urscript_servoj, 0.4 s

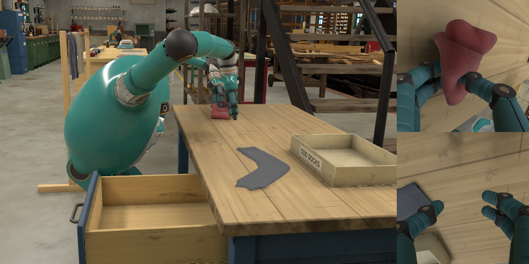R joints 153 78 -100 124 -70 77 157, 448 -155 929, 16 4 -99, -11 99 3, 51, tips 0 -35 145, 12 33 146, -12 33 146. L joints 114 132 -89 135 -45 49 -56, 372 289 873, 25 -60 -76, 30 -70 65, 7, tips 0 0 143, 12 -25 145, -12 -24 145. Torso joints 319. Base. Camera 484 -1645 1240, -11 96 -25, 99 12 2
servoj([2.6785, 1.3621, -1.7513, 2.1609, -1.2237, 1.3514, 2.7450]) # right
rq_move(153) # right
set_thumb([0.000, -0.035, 0.145]) # right
set_index([0.012, 0.033, 0.146]) # right
set_middle([-0.012, 0.033, 0.146]) # right
servoj([1.9877, 2.3014, -1.5603, 2.3628, -0.7896, 0.8559, -0.9695]) # left
rq_move(241) # left
set_thumb([0.000, 0.000, 0.143]) # left
set_index([0.012, -0.025, 0.145]) # left
set_middle([-0.012, -0.024, 0.145]) # left
set_torso([0.319])
set_base([0.000, 0.000, 0.0000])

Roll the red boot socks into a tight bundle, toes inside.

rq_move(152) # right
set_thumb([0.000, -0.034, 0.145]) # right
set_index([0.012, 0.032, 0.147]) # right
servoj([1.9541, 2.1193, -1.2918, 2.4197, -0.9893, 0.9932, -0.5954]) # left
rq_move(255) # left
set_thumb([0.000, -0.020, 0.130]) # left
set_index([0.012, -0.007, 0.140]) # left
set_middle([-0.012, -0.006, 0.140]) # left
set_base([0.000, 0.000, 0.0001])
